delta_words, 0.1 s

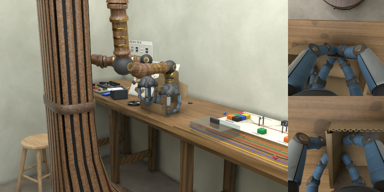R 154 570 1984, -1 100 0, 13 0 99, 47, tips 0 -34 178, 36 0 178, 0 33 178, -32 -2 178. L 25 538 2046, 5 98 -18, -98 8 17, 3, tips 0 15 178, 13 2 176, 0 -8 177, -9 2 178. Base. Camera 594, 0 23 97, 100 1 0

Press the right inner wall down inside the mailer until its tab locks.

R right 1 down 1 away 1 tipaway 0 close 19t500510496i487500495m499486495r515504494 L left 1 down 5 away 1 tipaway 0 close 3t496481488i489490494m497536469r536509470 B500500500
